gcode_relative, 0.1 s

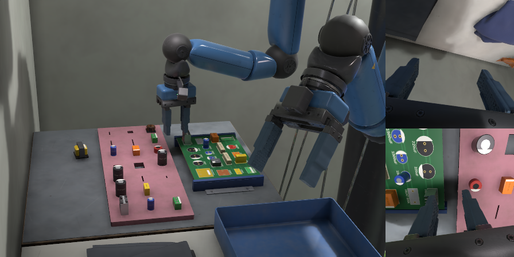R 380 -268 76, 0 1 -100, 98 -19 0, 40. L 607 379 315, 65 20 -73, -7 98 20, 94. Base. Camera 1129 908 700, -52 -75 -41, -83 55 3

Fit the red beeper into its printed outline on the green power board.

T1 G91 G1 X12.3 Y-3.3 Z-4.9 A-0.2 B-0.3 C1.1 S39.7
